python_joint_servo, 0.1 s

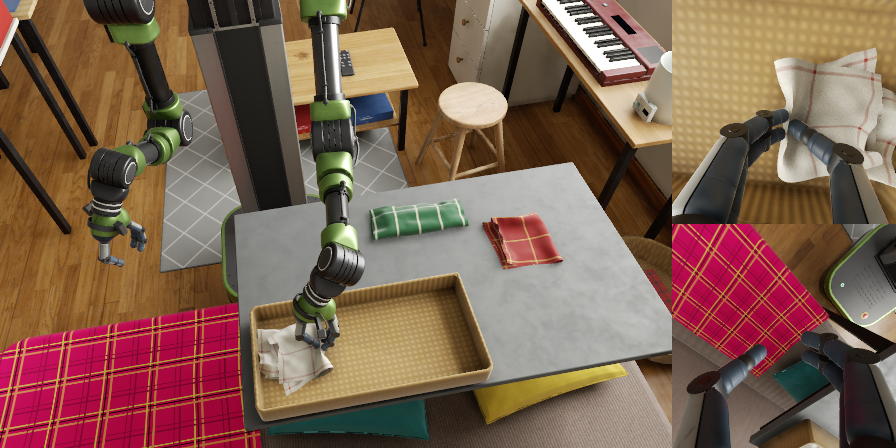R joints 12 -5 129 -17 -86 -157, 462 -331 122, 0 0 -100, -77 64 0, 38, tips 0 -28 145, 12 27 147, -12 27 147. L joints -6 35 60 37 -79 90, 735 94 37, 20 4 -98, 1 -100 -4, 0, tips 0 14 145, 12 -3 147, -12 -4 147. Torso joints 606. Base. Camera 1279 95 1115, -63 6 -78, 16 99 -5
right.servo_j([0.213, -0.089, 2.254, -0.297, -1.509, -2.738])
right.gripper.move(0.038)
right.move_thumb(0.000, -0.028, 0.145)
right.move_index(0.012, 0.027, 0.147)
right.move_middle(-0.012, 0.027, 0.147)
left.servo_j([-0.111, 0.608, 1.042, 0.638, -1.385, 1.569])
left.gripper.move(0.000)
left.move_thumb(0.000, 0.014, 0.145)
left.move_index(0.012, -0.003, 0.147)
left.move_middle(-0.012, -0.004, 0.147)
torso.move(0.606)
base.move(0.000, 0.000, 0.000)

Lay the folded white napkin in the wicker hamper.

left.servo_j([-0.123, 0.607, 1.025, 0.616, -1.365, 1.567])
left.gripper.move(0.005)
left.move_thumb(0.000, 0.017, 0.145)
left.move_index(0.012, -0.012, 0.147)
left.move_middle(-0.012, -0.013, 0.147)
